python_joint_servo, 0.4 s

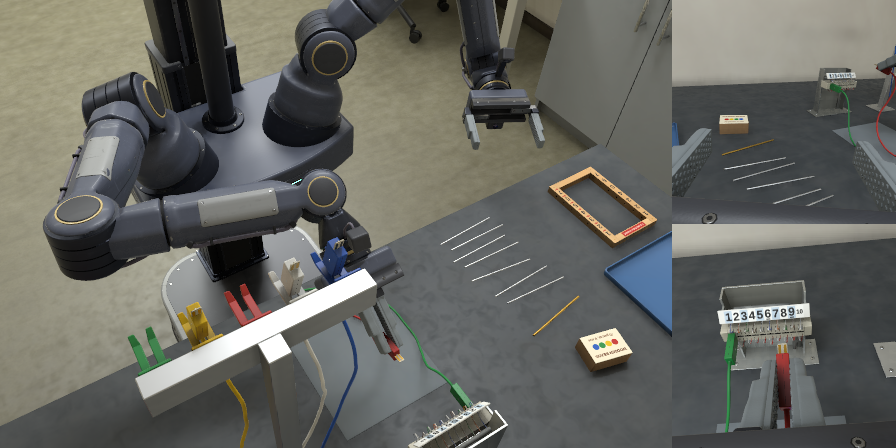R joints 19 73 71 97 43 -76 81, 643 -35 190, 84 0 -55, 0 -100 0, 9. L joints 67 29 2 117 81 79 17, 395 401 176, 88 -48 -7, -48 -88 1, 110. Torso joints 473. Base. Camera 986 -323 936, -57 34 -75, 51 86 0
right.servo_j([0.337, 1.281, 1.243, 1.695, 0.754, -1.324, 1.421])
right.gripper.move(0.009)
left.servo_j([1.175, 0.506, 0.028, 2.036, 1.406, 1.387, 0.305])
left.gripper.move(0.110)
torso.move(0.473)
base.move(0.000, 0.000, 0.000)

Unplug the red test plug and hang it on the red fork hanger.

right.servo_j([0.499, 1.101, 1.333, 1.909, 0.642, -1.317, 1.501])
right.gripper.move(0.000)
left.servo_j([1.175, 0.507, 0.028, 2.036, 1.407, 1.386, 0.304])
